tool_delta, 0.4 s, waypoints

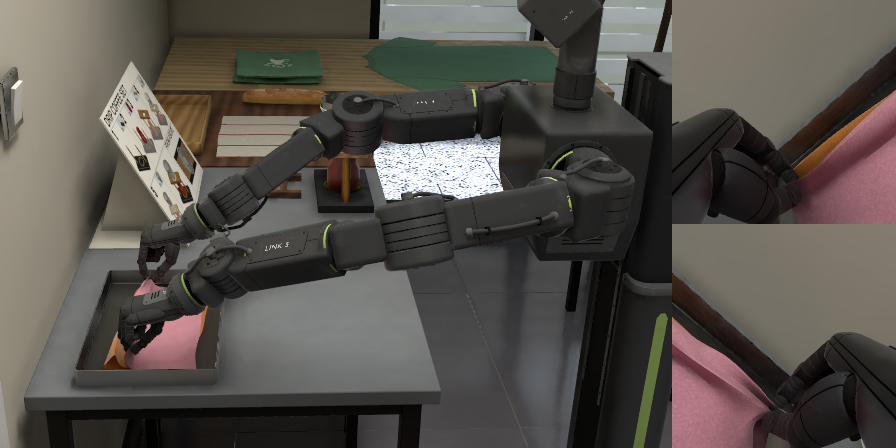R -305 751 1453, -31 95 -2, -95 -31 -6, 0, tips 13 32 104, 15 44 104, 6 38 53, -9 36 47, -18 35 43. L -290 754 1220, -31 95 -2, 95 31 6, 0, tips 12 -35 102, 15 -46 104, 5 -37 53, -8 -36 47, -18 -35 43. Base. Camera 795, 1 41 91, 100 -2 0

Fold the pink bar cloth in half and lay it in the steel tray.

R500510512495500500500t502519492i502485493m500500500r500499500l500500500 L500490513505500500500t503484493i501518491m500500500r500501500l500500500 B500500500
